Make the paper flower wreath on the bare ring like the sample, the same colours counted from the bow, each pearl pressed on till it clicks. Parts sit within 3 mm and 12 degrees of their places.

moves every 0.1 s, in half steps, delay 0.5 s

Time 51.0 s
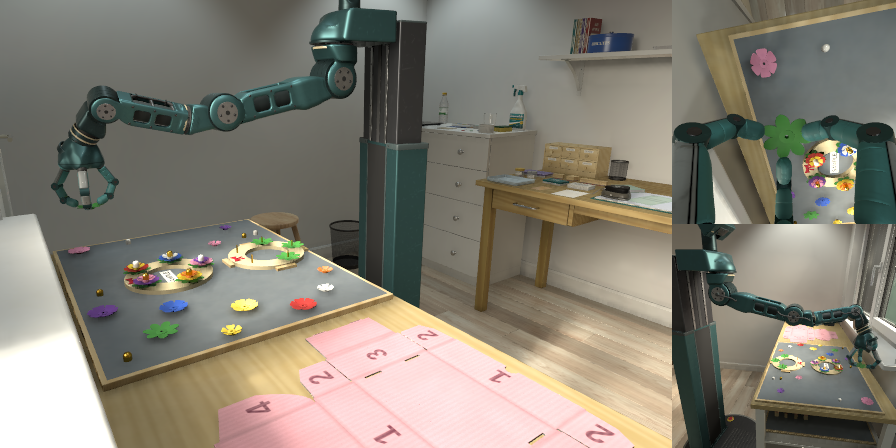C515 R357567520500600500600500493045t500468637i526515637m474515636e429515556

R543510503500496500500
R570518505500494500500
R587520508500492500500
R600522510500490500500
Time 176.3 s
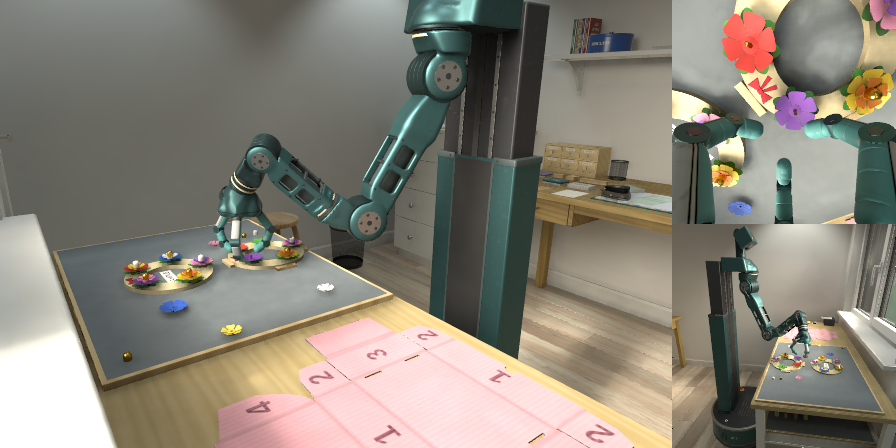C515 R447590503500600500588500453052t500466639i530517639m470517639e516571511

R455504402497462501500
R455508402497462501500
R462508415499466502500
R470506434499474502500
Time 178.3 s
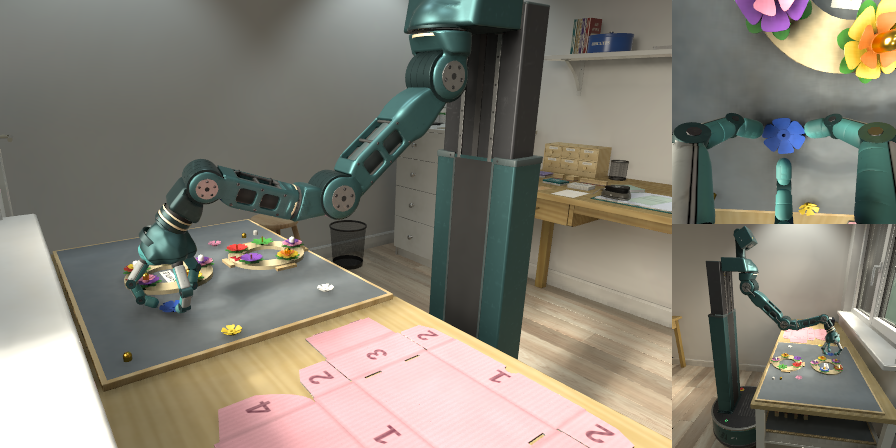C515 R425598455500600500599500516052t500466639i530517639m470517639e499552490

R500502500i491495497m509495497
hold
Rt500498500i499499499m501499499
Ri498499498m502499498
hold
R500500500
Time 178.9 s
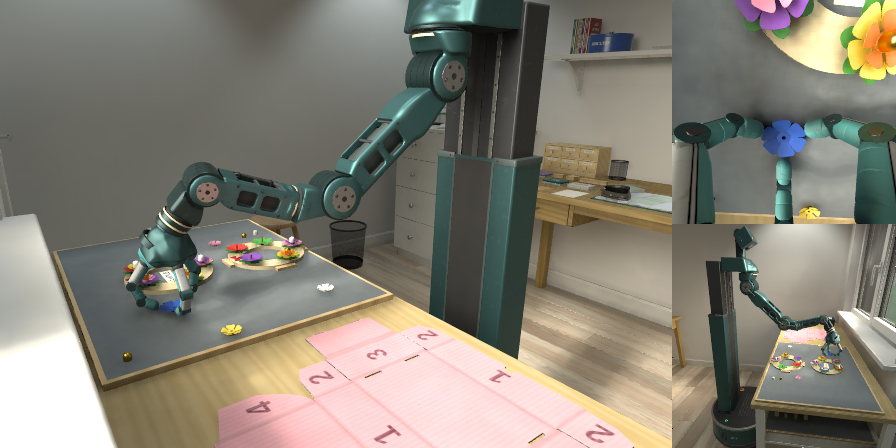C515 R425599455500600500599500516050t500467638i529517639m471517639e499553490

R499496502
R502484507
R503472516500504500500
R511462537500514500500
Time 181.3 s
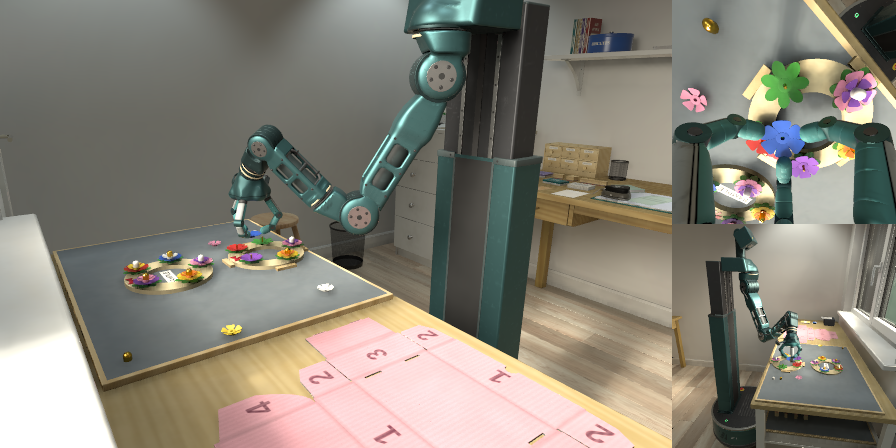C515 R449588536500600499569499427042t500468637i524514636m476514636e513570521

hold
R501502498
R501512498
R501522498
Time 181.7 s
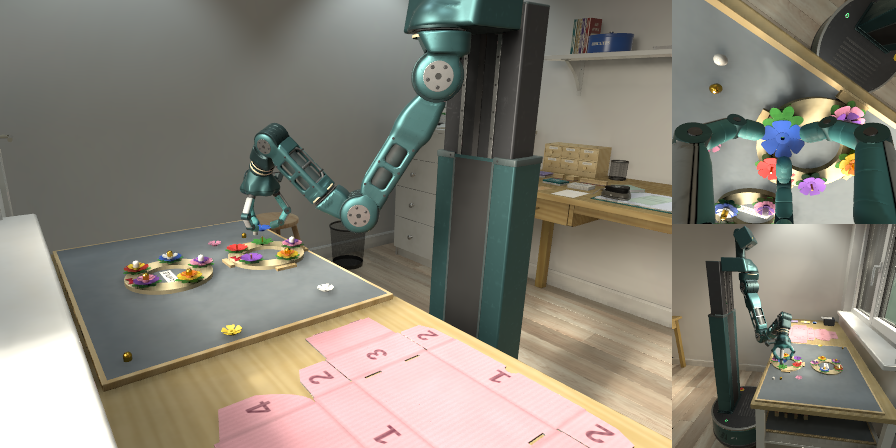C515 R452587547500600499559500419042t500468637i524514636m476514636e515571526

R501524498
R501520498
R500520500
R500522500
R500516500
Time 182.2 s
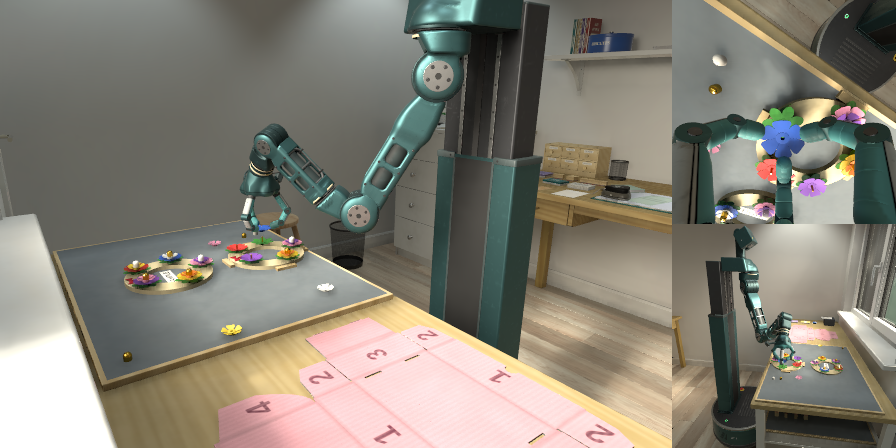C515 R452588547500600500559500419042t500468637i524514636m476514636e515571526

hold
R500500500
hold
hold
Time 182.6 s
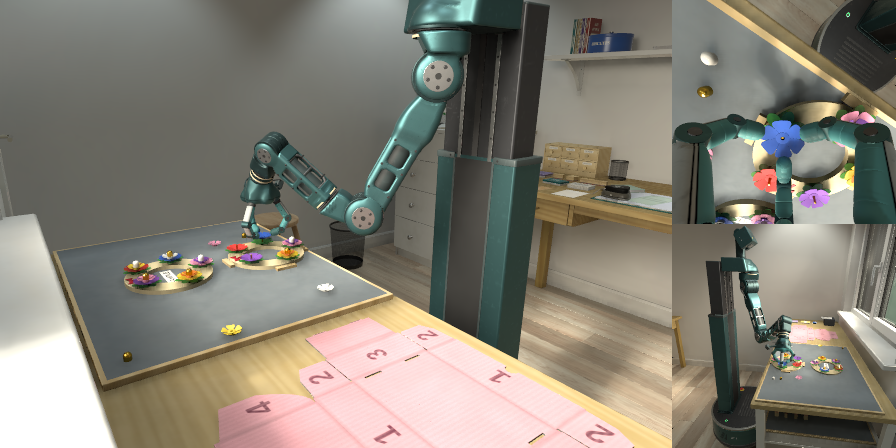C515 R453593546500600500559500419042t500468637i524514636m476514636e517572526

Rt500499502i501501502m499501502
Rt500496507i506503507m494503507
Rt500494508i510506510m491505509
Rt500491508i509505509m491505509
Rt500496503i506503504m494503504
Rt500496503i502501501
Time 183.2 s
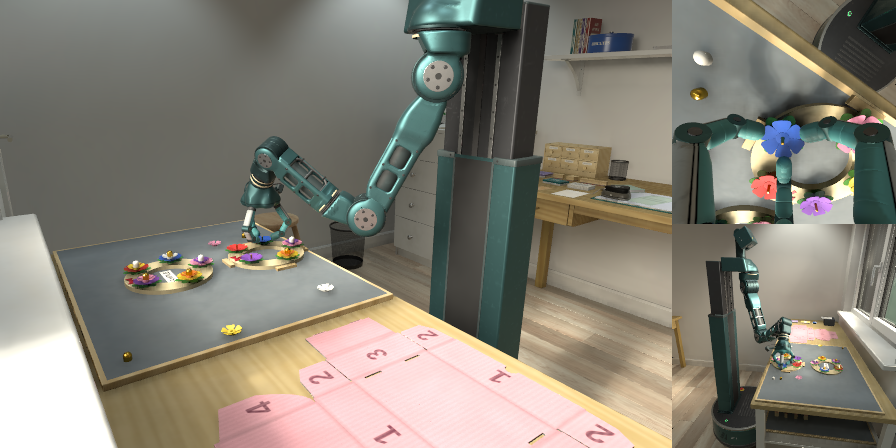C515 R453595546500600500559500419042t500468637i524514636m476514636e518572526

Rt500501500
Rt500501499
Rt500503498
Rt500500499
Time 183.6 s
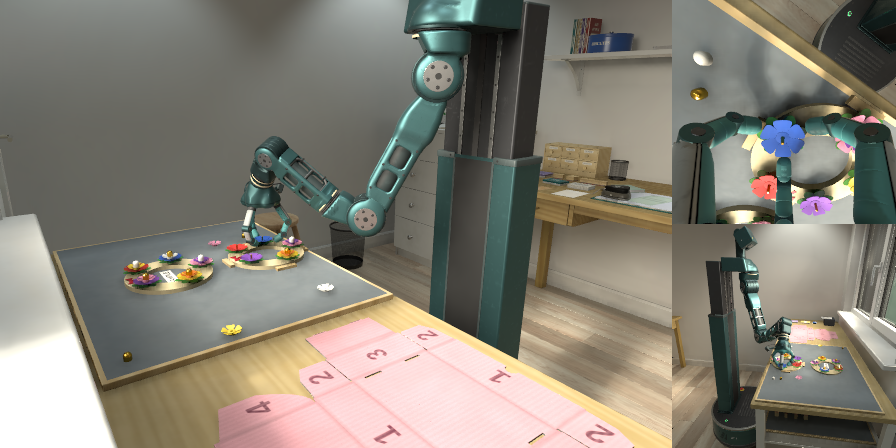C515 R453595546500600500559500419058t500462645i533519645m468518645e518572526

R497496501
R495492503
R491478503500498500500
R485468502500492500500
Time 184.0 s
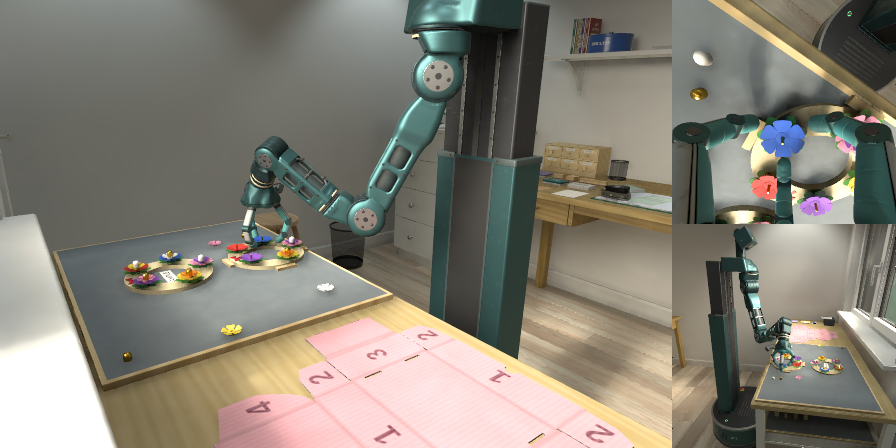C515 R453595546500600500559500419063t500460647i534520647m465520646e518572526

R464470501500484500500
R441480502500474500500
R422490503500466500500
R415498503500462500500
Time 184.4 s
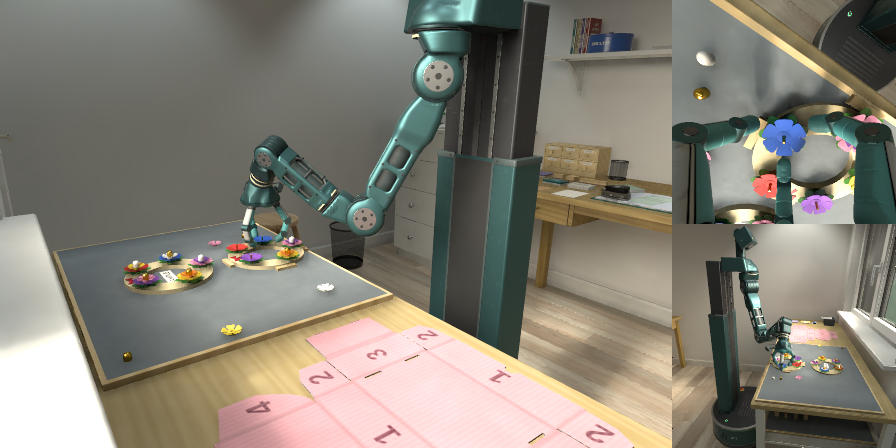C515 R452594547500600500559500419063t500460646i534520647m465520646e518572526

R415502505500462500500
R419502504499464502500
R432500502499470502500
R451500502499480502500
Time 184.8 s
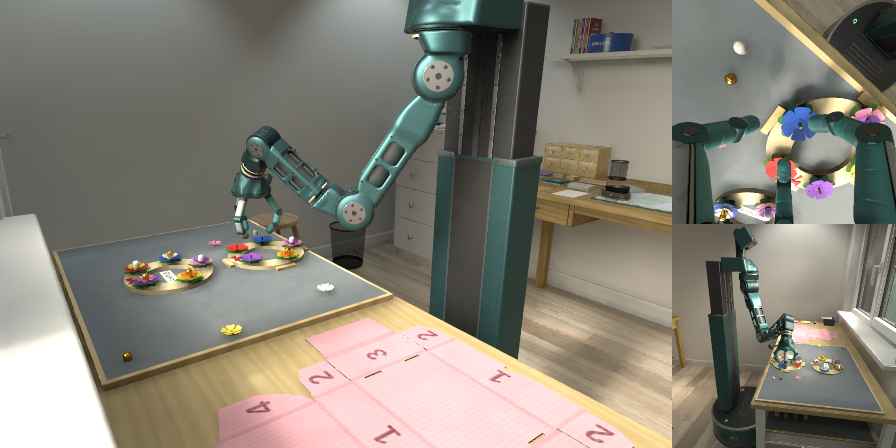C515 R445589547500600500567500426063t500460646i534520647m465520646e511568527

R475500500501490503500
R492500500
R500500500499498502500
hold
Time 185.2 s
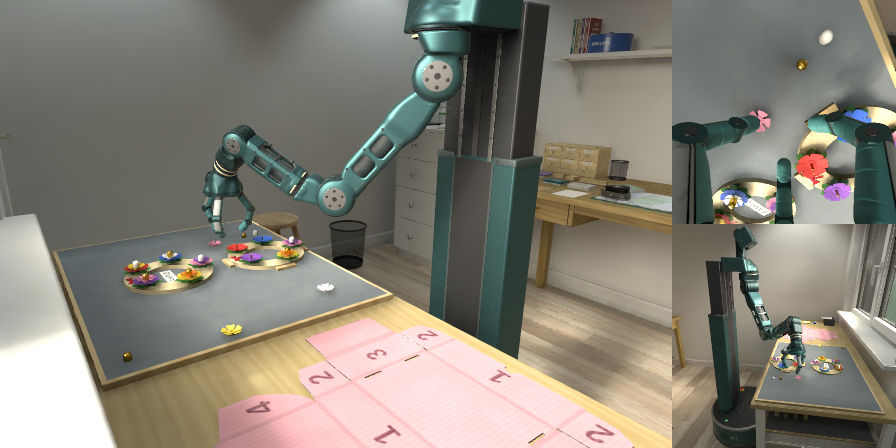C515 R427589548501600500585499447063t500460646i534520647m465520646e500561530

hold
R501518503t500502498i498499496m503498496
R503534505t500505493i496498493m505497493
R503544505i496498493
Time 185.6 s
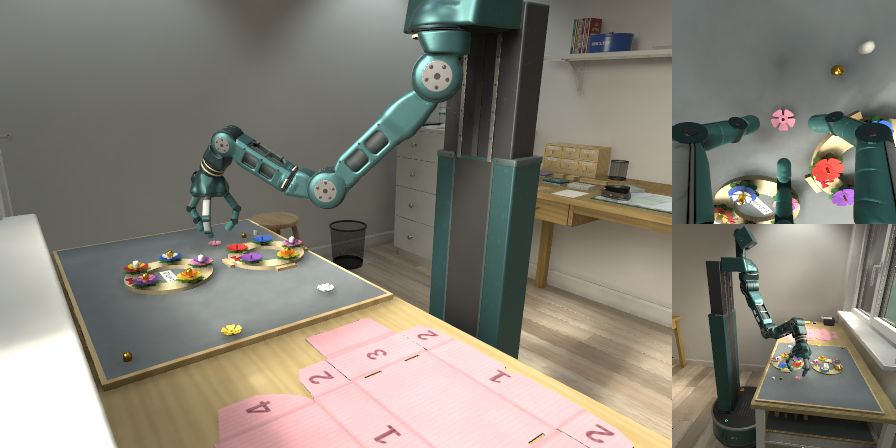C515 R421589548501600500589499455063t500460646i534520647m465520646e496557530

R501542503i496498493m504498493
R502532501t500501498i496497496m504498496
R500518500t500501499i495497498m504498498
R500506500t500502497i496497499m504498499
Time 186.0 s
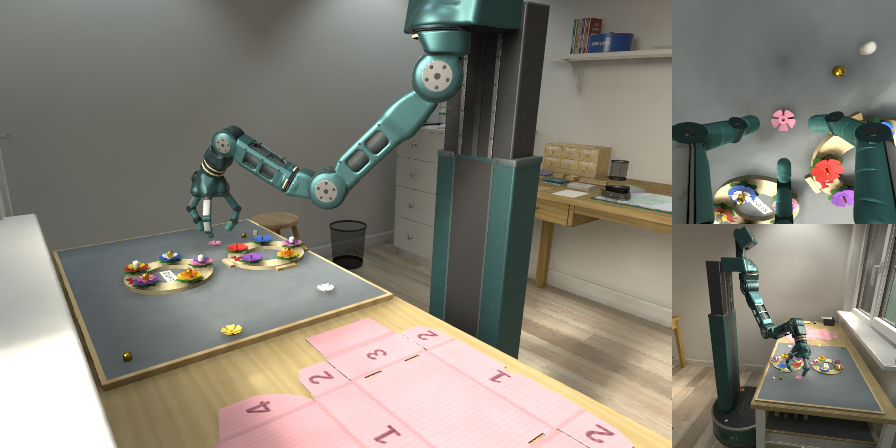C515 R421590548500600500590500456062t500461646i534520646m466520646e497558531

R500502500t500503498i495497500m505497500
Rt500504498i495497500m505497500
Rt500504500
Ri495497500m505497500
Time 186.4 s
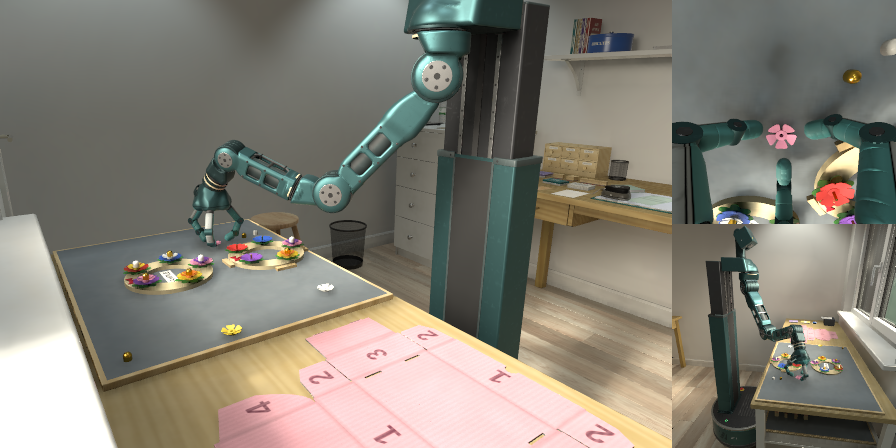C515 R421598549501600500590499456050t500465639i529516637m472516637e499560531

Rt500503500i495497500m505497500
Rt500506500i495497500
Ri495497500m505497500
R500498500t500502500i498499500m505497500
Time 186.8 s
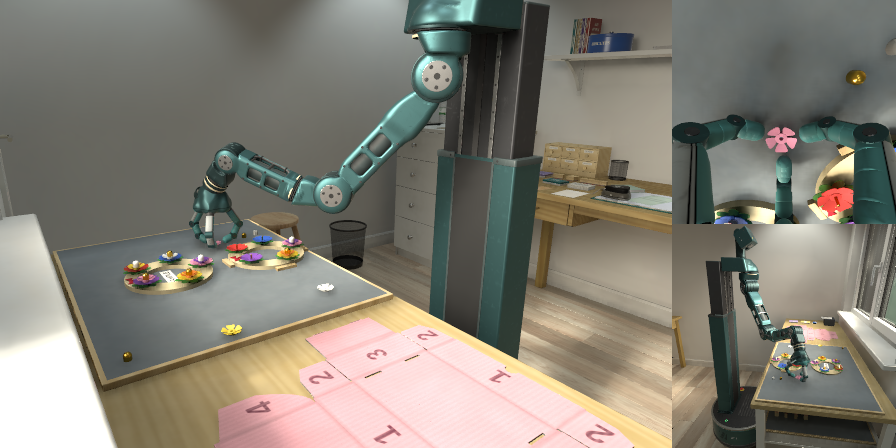C515 R421599549500600500590500456040t500468637i523513637m477513637e499560531

R500496500t500500499i499499499m501499499
R503486497
R507474490500502500500
R524464472500504500500
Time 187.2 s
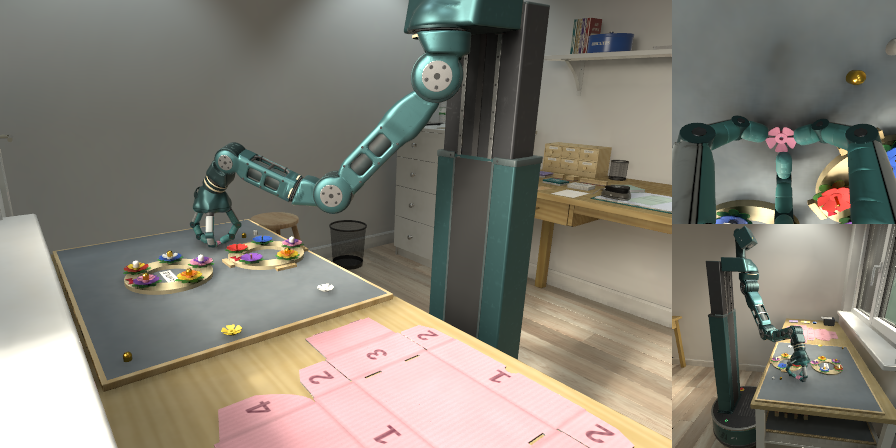C515 R421599549500600500590500456029t500473637i518510637m482510637e499560531

R540458452500506500500
R557466432500506500500
R565478420500508500500
R571492415501510498500
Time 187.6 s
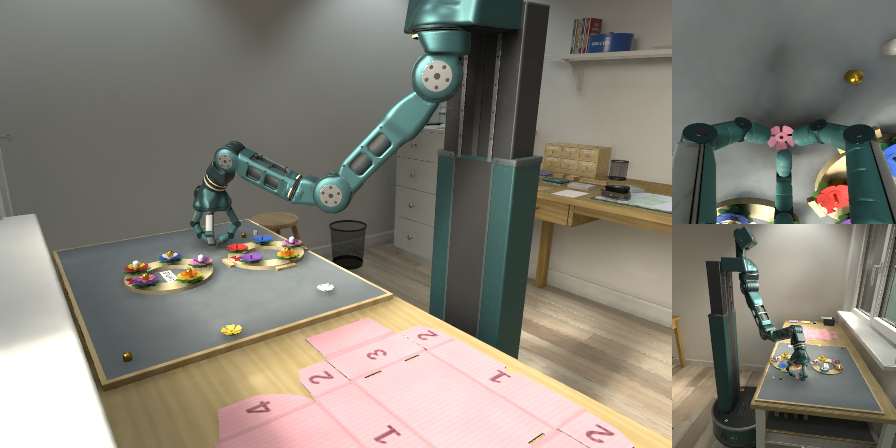C515 R421598549500600500590500456025t500475636i517510637m484509637e499560531

R571498415501510498500
R571500415499510497500
R567498420499510497500
R554494435499508497500
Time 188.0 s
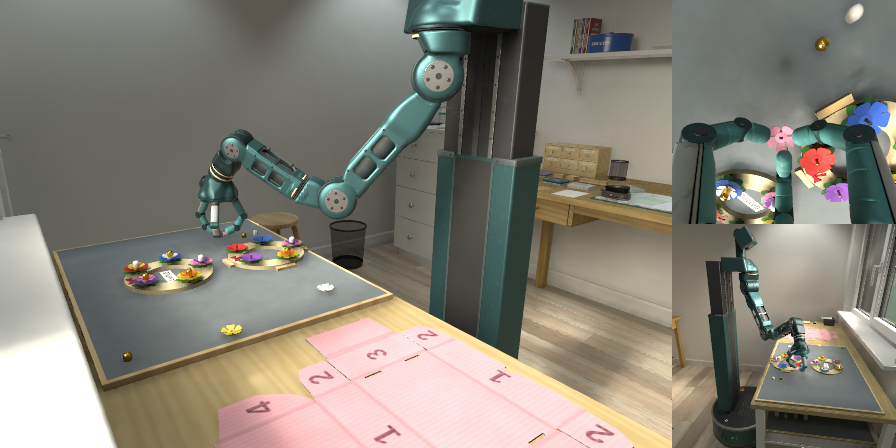C515 R429590540499600500588500452026t500475636i517510637m484509636e503563526

R538492451501506498500i499499499
R520494475
R507498492
R500500500498500499500
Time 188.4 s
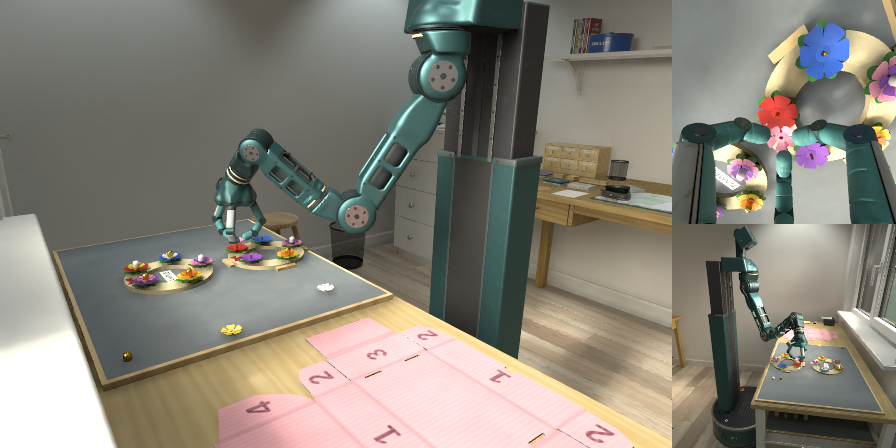C515 R443589522499600500584501446026t500475636i517510637m484509636e512569518

hold
hold
R501514498
R501526498
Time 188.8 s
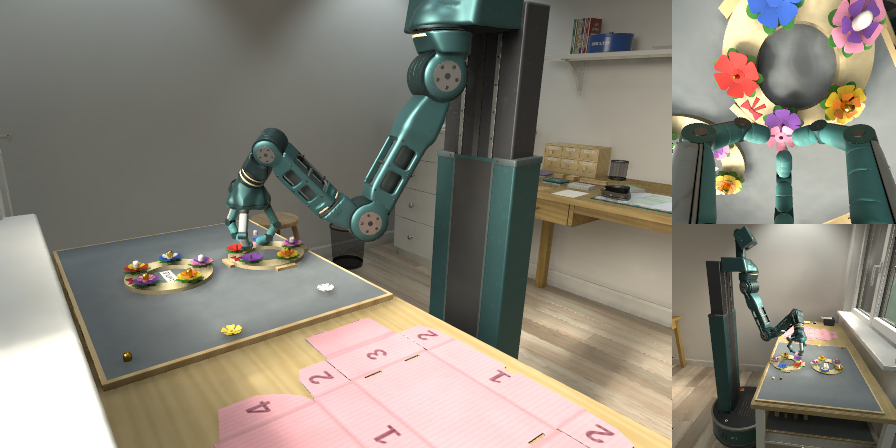C515 R452588512500600500582500443026t500474636i516510636m484509636e517571513

R501526498
R500520500
R500516500
R500514500
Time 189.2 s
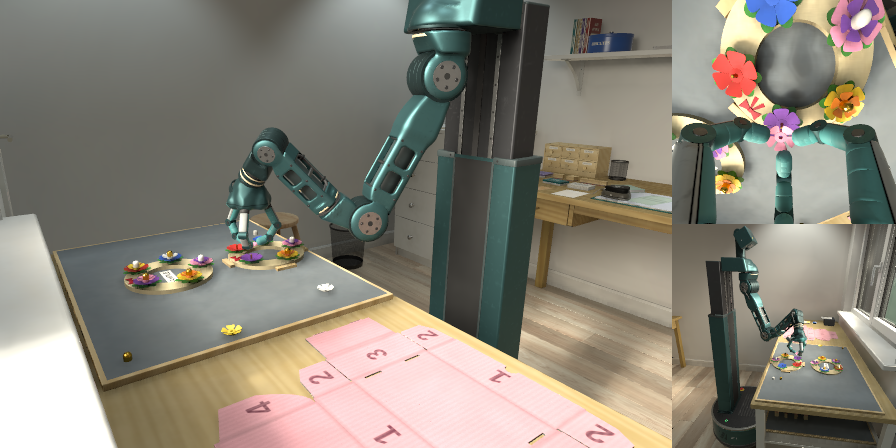C515 R452588512500600500582500443026t500474636i516509636m483510636e517571513

R500508500
hold
hold
hold
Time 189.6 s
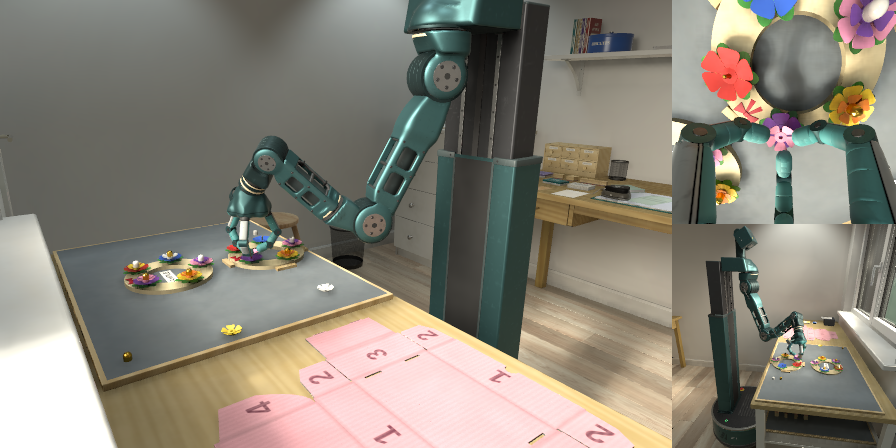C515 R452592511500600500582500443026t500474636i516509636m483510636e519573513

Ri499500500
Rt500499500i501500500m499500500
Rt500498500i501501500m499501500
Rt500497500i502501500m498501500
Rt500495500i507504500m493504500
Rt500492504i512507502m489507502
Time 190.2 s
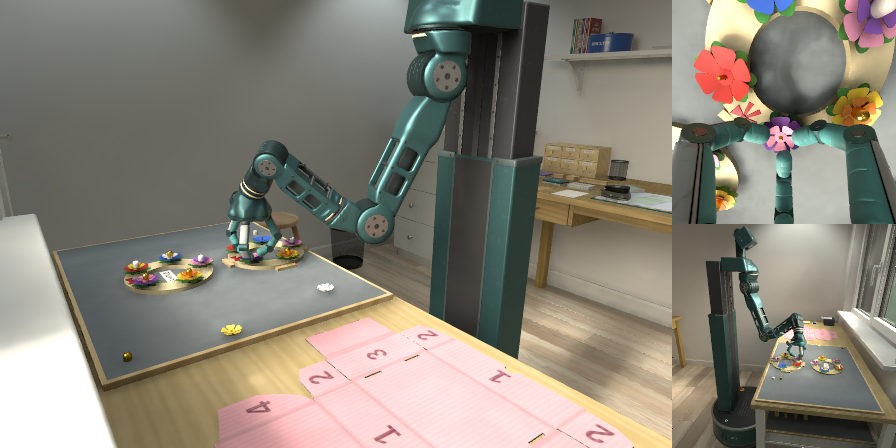C515 R452594512500600500582500443026t500474636i516509636m483510636e520573514

Rt500490509i515509509m485509509
Rt500490511i512507510m488507510
Rt500496505
Rt500498502
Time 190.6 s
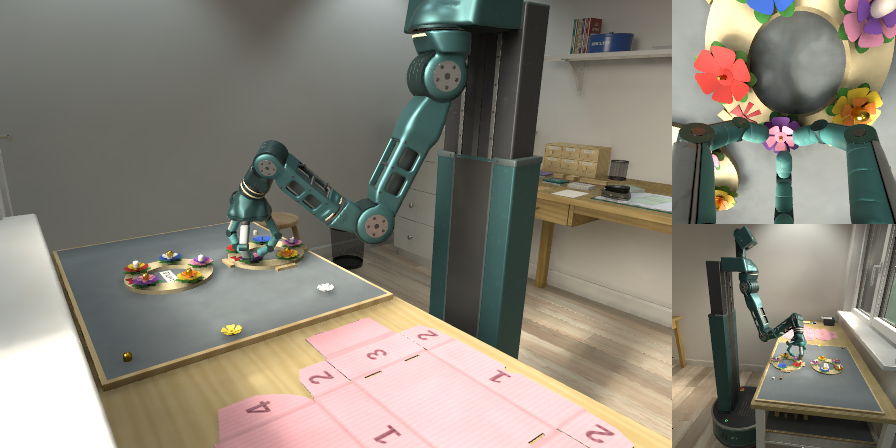C515 R452594512500600500582500443028t500472636i517510636m483510636e520573514

Rt500499501
Rt500500501
Rt500502499
R501498498t500501499
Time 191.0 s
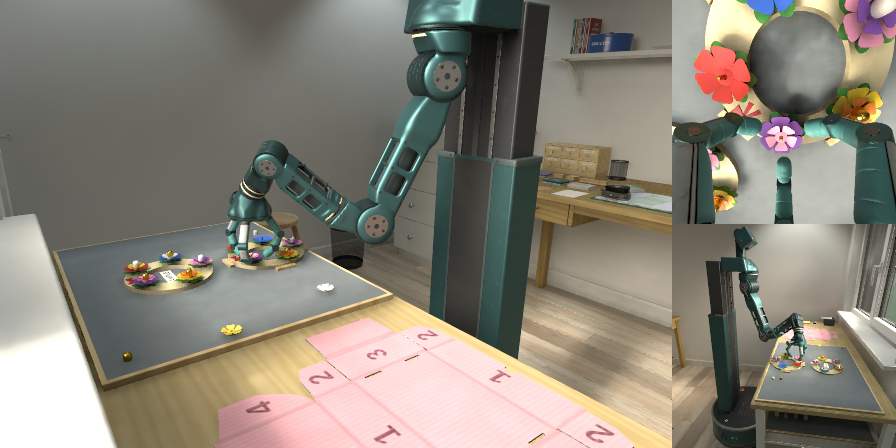C515 R452594512500600500582500443058t500462644i532518644m468518644e520573514

R500482494
R501466484500502500500t500499500
R503470451500504500500
R505486418500506500500
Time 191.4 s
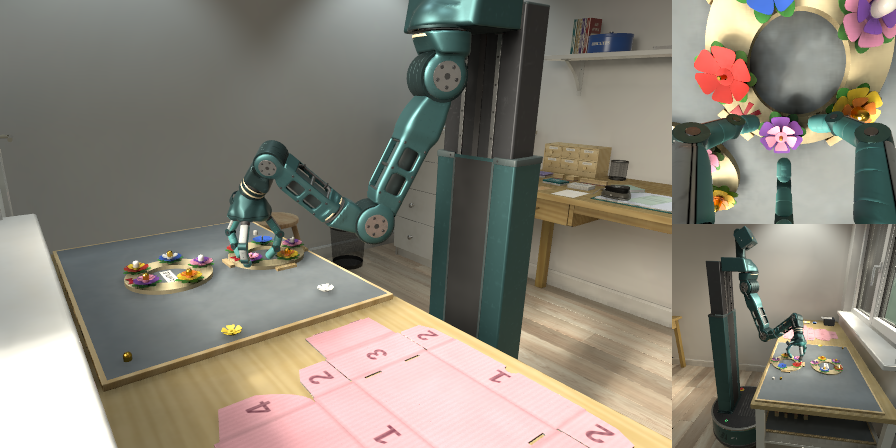C515 R452594512500600500582500443063t500460647i534520647m466520647e520573514

R506496395500508500500
R506500387500508500500
R507500385500508500500
R509500385500508500500
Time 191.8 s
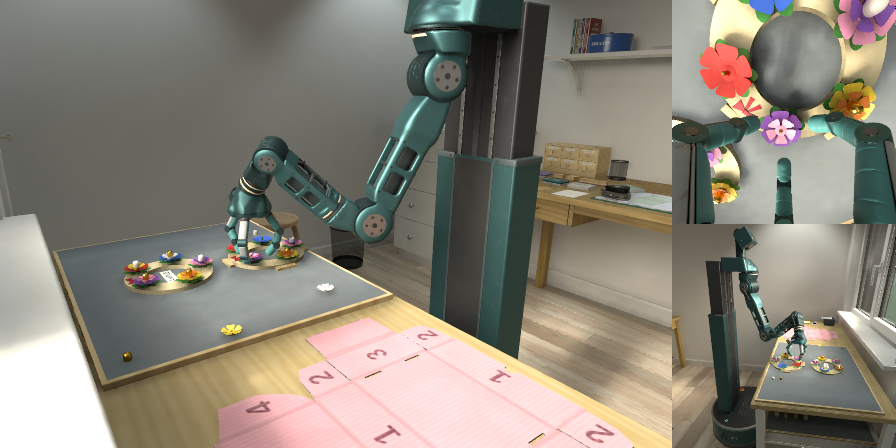C515 R452591510500600500582500442062t500461646i534520647m466520647e518572513

R509500385498508499500
R507500383498508499500
R507500383500508500500
R507498385500508500500
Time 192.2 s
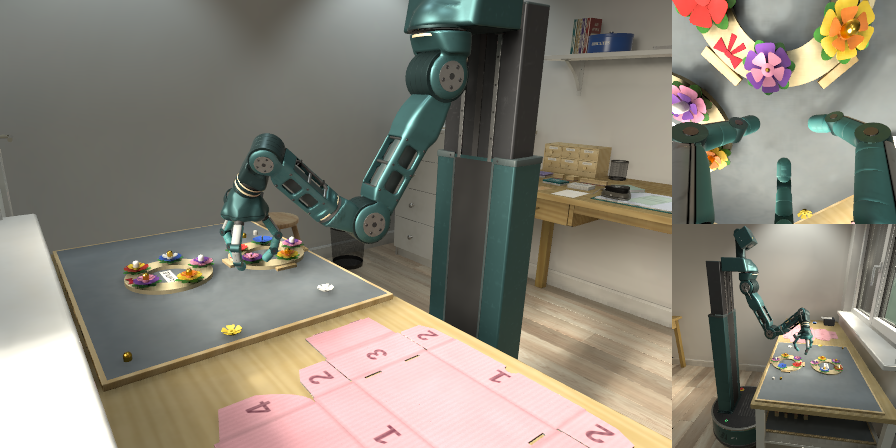C515 R453589490500600500579500438062t500461646i534520647m466520647e516569503

R508500387498508499500
R507498391498508499500
R507500410500506500500
R504500432499506502500
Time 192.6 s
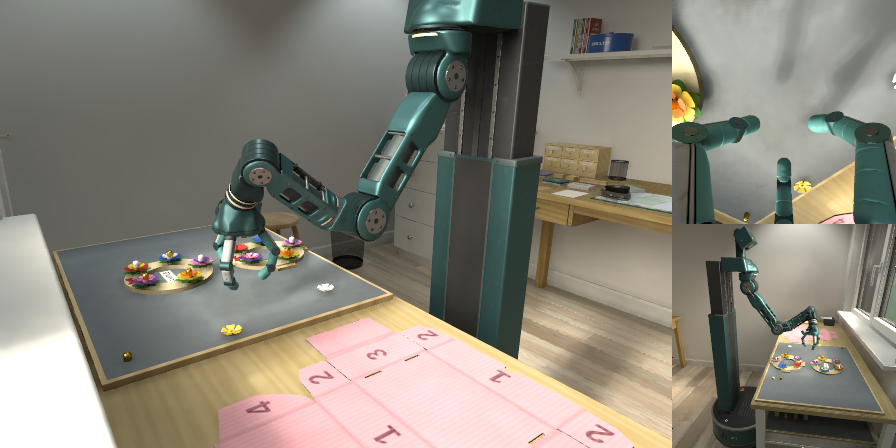C515 R455589466500600500575500434062t500461646i534520647m466520647e514563490

R503500465
R502498488
hold
R499500502
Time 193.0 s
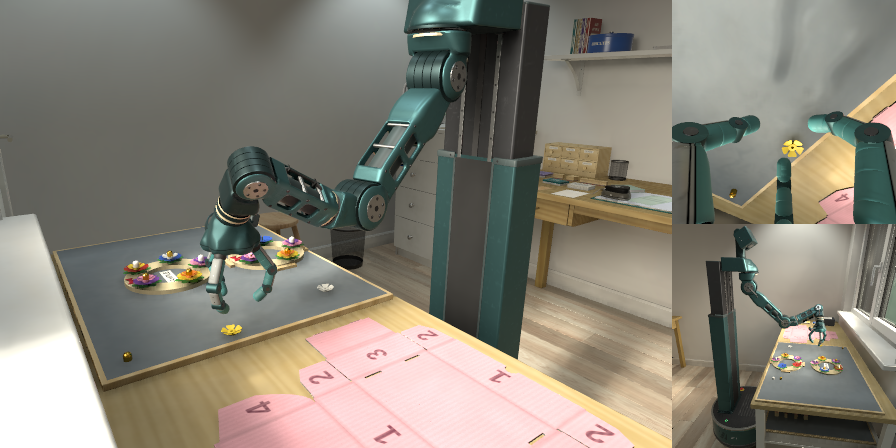C515 R456589442500600500571500429062t500461646i534520647m466520647e511553475

hold
hold
R501516498500508500500t500504495i496498493m504498493
R501534498500518500500t500505493
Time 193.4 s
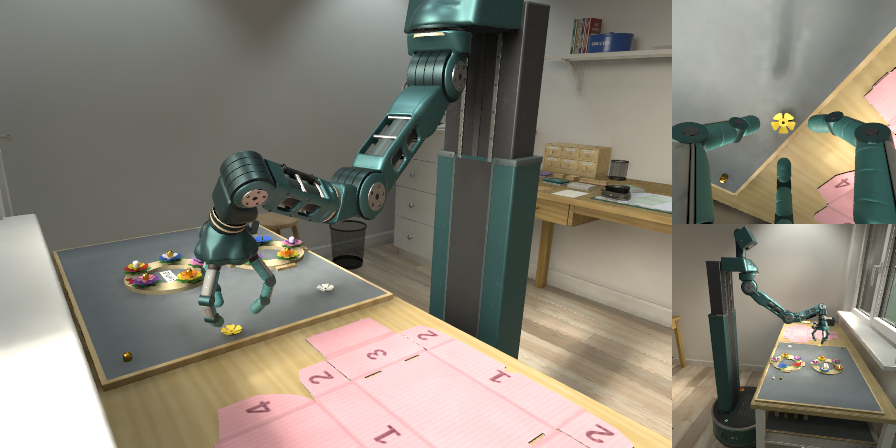C515 R457589433500600500569501427062t500461646i534520647m466520647e511547469

R501544498500516500500i496498493m504498493
R501542498500508500500i496498495m504498495
R500532500i496498497m504498497
R500518500t500501499i496498498m504498498
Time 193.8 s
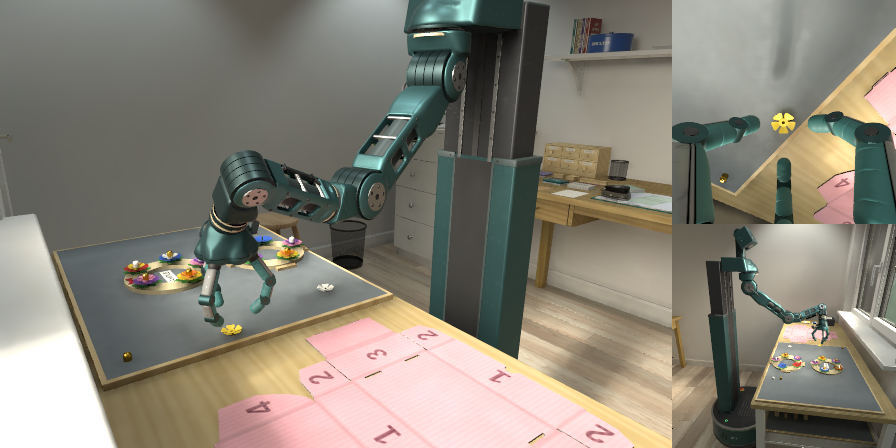C515 R457589433500600500569500427062t500461646i534520647m466520647e511547469

Rt500502497i496498499m504498499
Rt500503497i496498499m505497499
R500500500t500504498i495497499m505497499
Rt500504500i495497500m505497500
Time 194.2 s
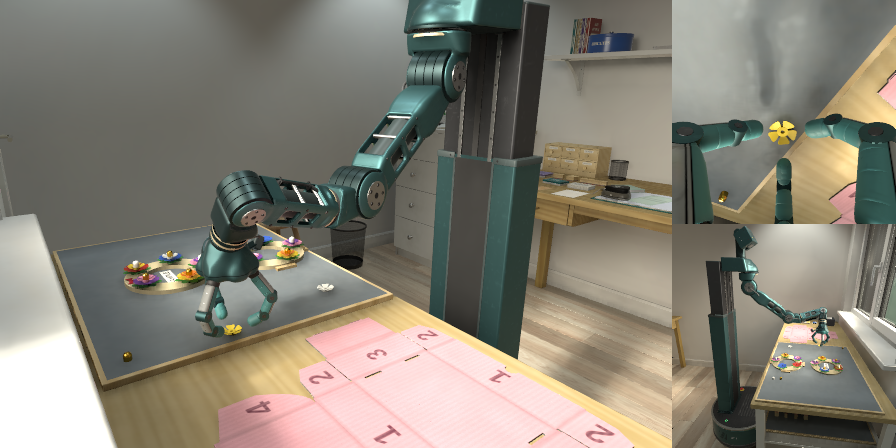C515 R457597433500600500562500421051t500466639i529517639m471517639e510547469

Rm504498500
Rt500503500i496498500m504498500
Rt500505500i495497500m504497500
Rt500505500m504498500
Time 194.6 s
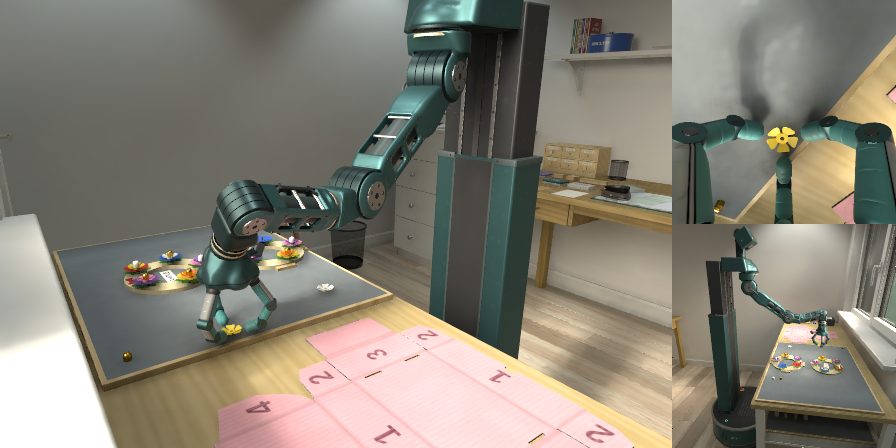C515 R457599433500600500562500421043t500468637i525514637m475514637e510547469

R500498500t500505500i496497500m504498500
R500496500t500500499i499499499m501499499
R499484502
R499472510
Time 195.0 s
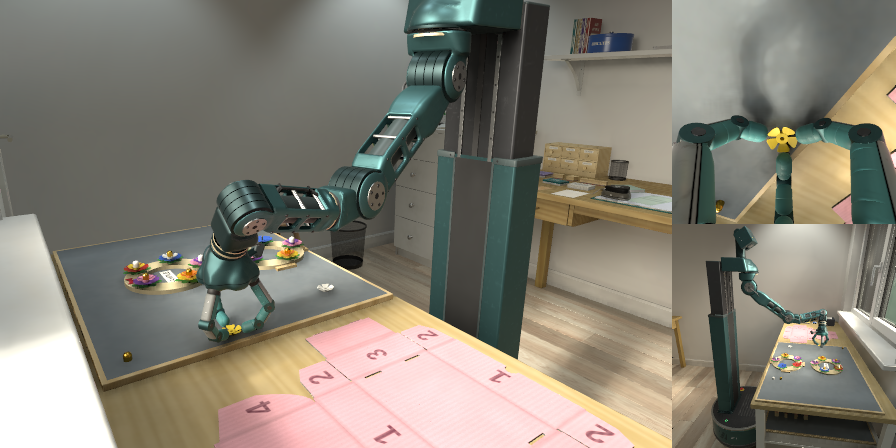C515 R457599433500600500562500421033t500472637i520512637m480511636e510547469

R493462536t500502500i498499499m502499499
R489462563500498500500
R483472589500496500500
R481488607501494498500
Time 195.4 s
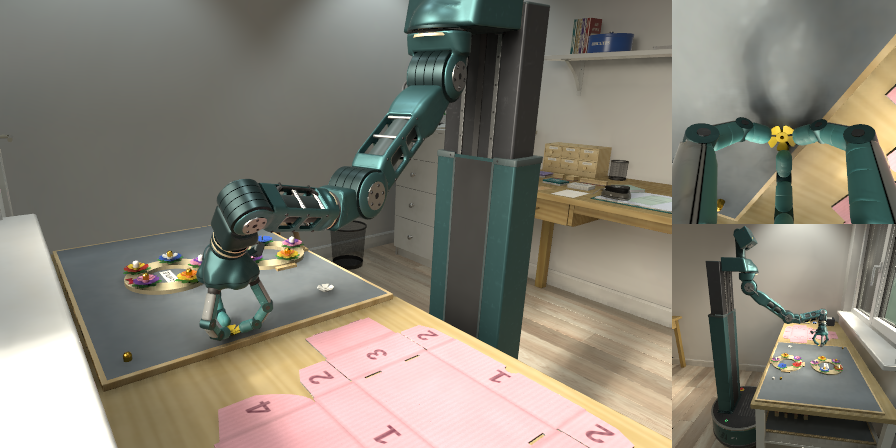C515 R457599433500600500562500421026t500476637i517510637m483510637e510547469

R479498613
R479498613500496500500
R480498611500496500500
R480498611502494501500
